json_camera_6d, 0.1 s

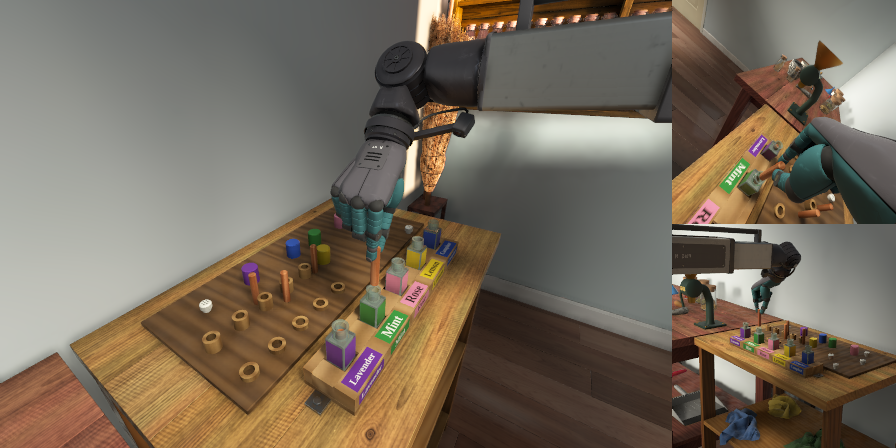R 53 31 411, 2 89 45, -52 40 -76, 0, tips 15 40 122, 16 62 122, 7 32 70, -8 29 64, -17 31 56. Camera 367, -2 -89 -46
{"arm": {"position": [0.053, 0.031, 0.411], "rotation": [0.854, 0.216, -0.473, -0.519, 0.396, -0.757], "gripper": 0.000, "thumb": [0.015, 0.040, 0.122], "index": [0.016, 0.062, 0.122], "middle": [0.007, 0.032, 0.070], "ring": [-0.008, 0.029, 0.064], "little": [-0.017, 0.031, 0.056]}}

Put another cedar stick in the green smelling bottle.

{"arm": {"position": [0.052, 0.037, 0.413], "rotation": [0.854, 0.203, -0.479, -0.520, 0.388, -0.761], "gripper": 0.000, "thumb": [0.016, 0.052, 0.117], "index": [0.017, 0.052, 0.120], "middle": [0.007, 0.032, 0.071], "ring": [-0.008, 0.029, 0.063], "little": [-0.016, 0.030, 0.058]}}
